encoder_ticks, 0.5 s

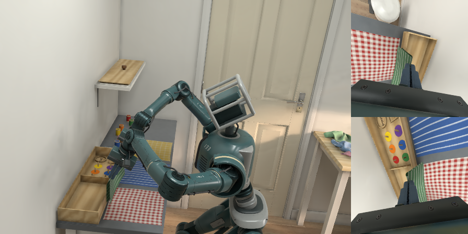R joints 135 2 -122 86 -65 63 163, 513 30 968, 42 0 -91, -91 1 -42, 2. L joints 113 50 -93 106 -93 86 -34, 512 220 968, 42 0 -91, 91 1 42, 2. Torso joints 247. Base. Camera 216 1477 1752, 4 -93 -36, -99 -8 9
3579,2070,663,3023,1305,2759,3898,2,3329,2622,985,3259,987,3021,1666,2,247,0,0,2048

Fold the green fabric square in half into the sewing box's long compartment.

3580,2071,663,3024,1304,2759,3898,0,3329,2621,985,3258,987,3022,1667,5,247,-1,20,2062
